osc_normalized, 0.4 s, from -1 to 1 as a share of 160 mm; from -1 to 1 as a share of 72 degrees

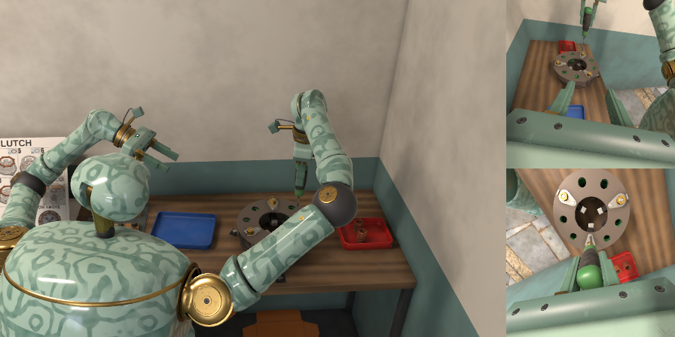R 543 -344 270, 0 3 -100, 100 10 0, 29. L 494 9 285, 0 -91 -42, -100 0 0, 52. Base. Camera -515 -482 991, 81 21 -55, 26 -97 2

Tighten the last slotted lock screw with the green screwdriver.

[-0.037, -0.006, -0.007, 0.000, 0.003, 0.004, 1.00, 0.000, 0.000, 0.000, 0.000, 0.000, 0.000, 0.05, 0.000, 0.000, 0.000]
